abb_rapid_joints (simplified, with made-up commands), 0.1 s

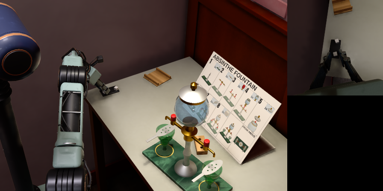R joints -68 66 10 53 -45 48 75, 365 694 42, 48 21 -85, 39 -92 0, 31. Torso joints 281. Base. Camera -74 -752 1222, 32 71 -63, 91 -41 0
MoveAbsJ [-68.3,65.6,9.8,53.0,-45.3,47.7,74.8], v10, fine, tool0;
g_MoveTo 30.8;
Set_torso [280.5];
Set_base [0.0,0.0,0.0];

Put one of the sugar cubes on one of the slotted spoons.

MoveAbsJ [-68.5,65.7,9.2,53.8,-45.7,46.4,75.9], v50, fine, tool0;
Set_base [0.1,0.2,0.0];
